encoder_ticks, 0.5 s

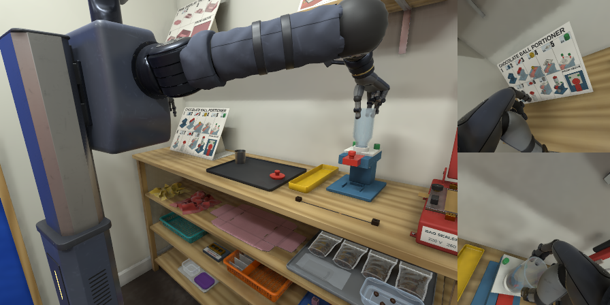R joints 113 72 -111 85 73 -64 44, 590 -517 262, 0 1 -100, 90 -44 -1, 49, tips 15 14 124, 24 78 125, 6 78 125, -10 43 56, -22 41 51. L joints 53 69 -39 130 54 -97 65, 470 318 249, 0 0 -100, -95 -31 -1, 72, tips 15 12 123, 15 -105 123, 6 -44 74, -10 -40 66, -21 -39 60. Torso joints 764. Base. Camera -290 -613 348, 77 58 -25, 59 -81 -4
3336,2867,788,3021,2876,1324,2550,49,15,14,124,24,78,125,6,78,125,-10,43,56,-22,41,51,2650,2831,1603,3529,2666,949,2790,72,15,12,123,15,-105,123,6,-44,74,-10,-40,66,-21,-39,60,764,0,0,2048

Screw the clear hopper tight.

3330,2834,787,3035,2796,1230,2763,34,18,52,113,22,59,121,6,57,119,-10,43,56,-21,41,51,2650,2832,1603,3530,2666,949,2790,72,15,13,122,15,-105,123,6,-44,73,-10,-40,66,-21,-39,60,763,0,0,2048
